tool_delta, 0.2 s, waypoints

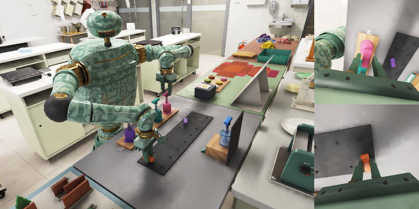R -66 585 649, 0 100 0, -53 0 -85, 20. L 31 476 1066, 0 100 0, 81 0 -59, 34. Base. Camera 616, -2 46 89, 100 5 0

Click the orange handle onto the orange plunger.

R501501500500500501480 L500500500500500499500 B500500500
